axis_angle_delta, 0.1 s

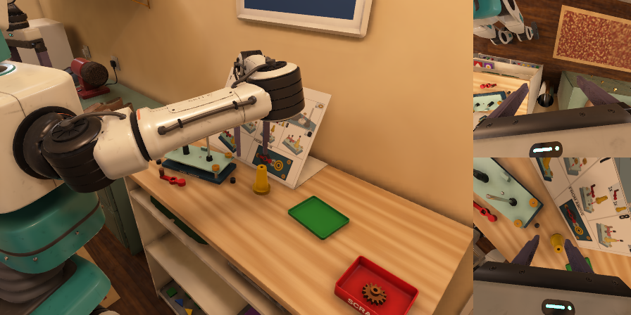R 525 -288 964, 1 0 -100, 52 -85 0, 67. L 362 369 1133, 0 0 -100, 0 100 0, 128. Base. Camera -193 -625 1454, 74 40 -54, 46 -89 -3

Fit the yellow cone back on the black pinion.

right position: -0.8 -1.8 -0.2; rotation: -0.01 0.02 1.00 26.5
left position: 0.0 0.0 0.0
